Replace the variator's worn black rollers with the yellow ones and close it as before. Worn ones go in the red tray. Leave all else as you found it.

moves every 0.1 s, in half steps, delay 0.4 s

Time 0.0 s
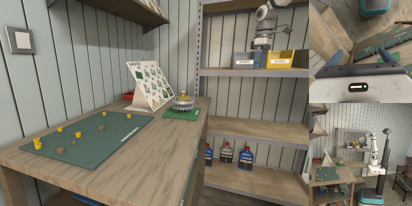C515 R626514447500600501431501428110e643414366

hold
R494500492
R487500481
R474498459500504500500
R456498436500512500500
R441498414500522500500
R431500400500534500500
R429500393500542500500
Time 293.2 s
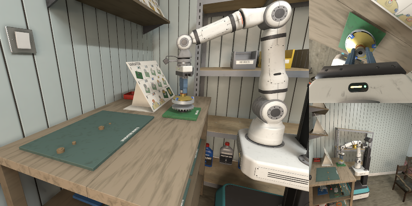C515 R536542449500600500488500599030e625461436

R500498500500500500508
hold
hold
R500500500500492500500
R500500500500456500500
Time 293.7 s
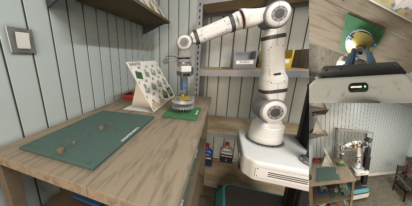C515 R536542449500600500493500600030e625461435

R500500500500418500500
R500500500500398500500
R500500500500394500500
R500500500500394500500
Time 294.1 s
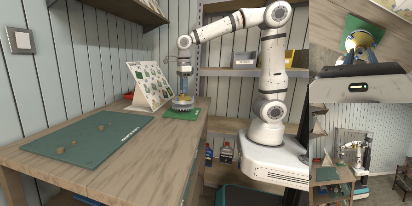C515 R536542449500600500487500599038e625461435

R500500500498396499500
R500500500498396499500
R500500500500396500500
R500500500500394500500
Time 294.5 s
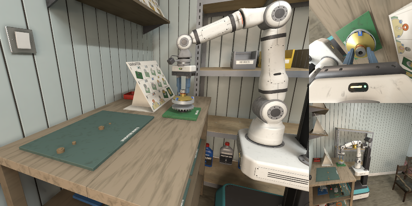C515 R536542449500600500429500571038e625461435

R500500500500394500500
R500500500497396501500
R500498500498396499500
R500498500500394500500
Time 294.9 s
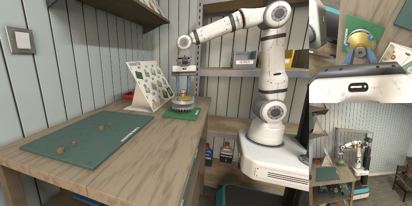C515 R536542449500600500400500491038e625461436

R500500500500394500500
R502500501500396500500
R500500500500402500483
R500500500500438500500
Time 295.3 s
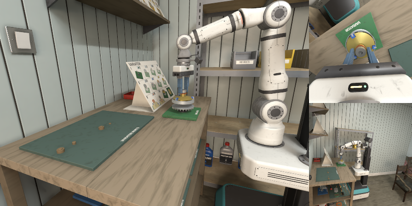C515 R536542449500600500436500423038e625461436

hold
hold
R500500500500508500500
R500500500500550500500
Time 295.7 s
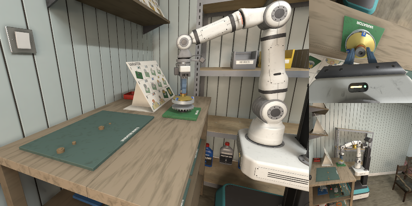C515 R536542449500600500504500400032e625461435

R500500500500594500500
R500500500500614500500
R500500500500618500500
R500500500500620500500
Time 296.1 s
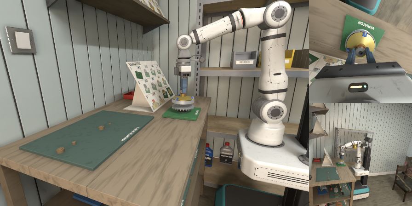C515 R536542449500600500501500400030e625461435

R500500500500620500500
R500500500501620498500
R500500500501620498500
R500500500503620499500
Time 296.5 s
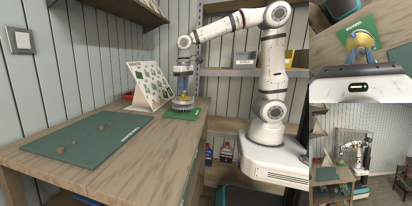C515 R536542449500600500426500433030e625461436

R500500500501620498500
R500500500500620500500
R502500501500614500500
R500500500501574498500
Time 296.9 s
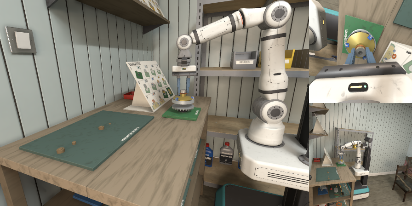C515 R536542449500600500401500515031e625461436

hold
R500500500500506500500
hold
R500500500500502500515
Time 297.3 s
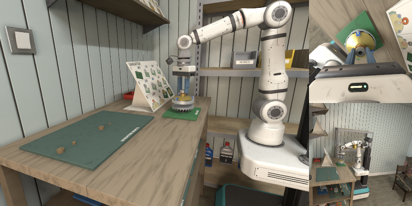C515 R536542449500600500444500583031e625461435

hold
hold
hold
hold
hold
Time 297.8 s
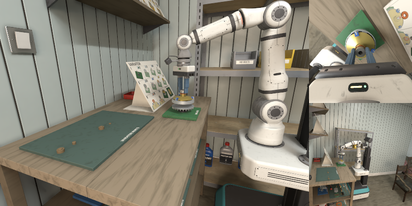C515 R536542449500600500448500585030e625461436

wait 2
R500488500
R502474501
R502464501
R508458503500500500534
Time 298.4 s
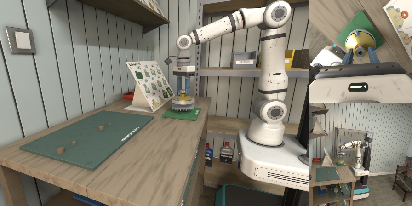C515 R536542449500600500448500586046e625461436

R527450513
R553446524
R579448535
R595454543
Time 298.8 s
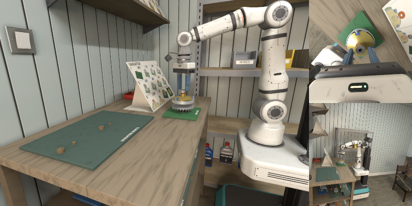C515 R537537449500600500448500586046e626461435

R599460544
R591466542
R576474537
R560482529
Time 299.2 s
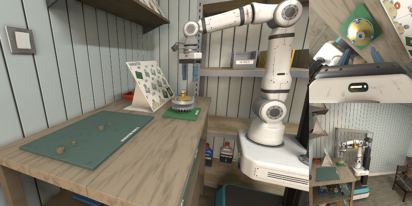C515 R545528453500600500448500586062e637461434

R540490518
R524494510
R511496506
hold
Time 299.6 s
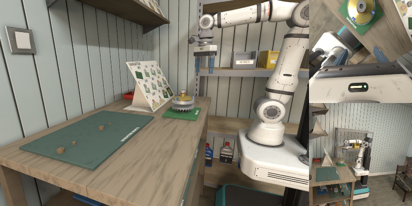C515 R567519463499600500448500586080e652462427

hold
hold
hold
hold
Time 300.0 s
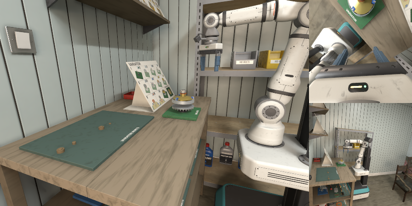C515 R573517466500600500448500586080e655463424

hold
hold
hold
hold
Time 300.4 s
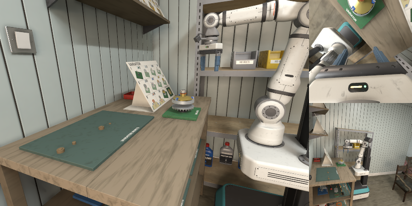C515 R573517466500600500448500586080e655463424

hold
hold
hold
hold
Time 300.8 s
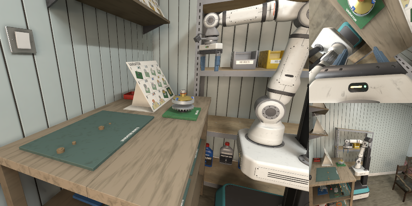C515 R573517466500600500448500586080e655463424

done
